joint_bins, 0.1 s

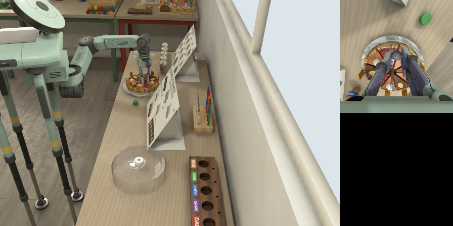R joints -77 104 76 106 71 99 50, 650 167 118, -1 -2 -100, -99 -13 1, 22. Torso joints 601. Base. Camera 369 -1531 1045, 21 80 -57, 97 -24 2

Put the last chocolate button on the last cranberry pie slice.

128 126 131 127 131 126 130 43 128 128 128 128
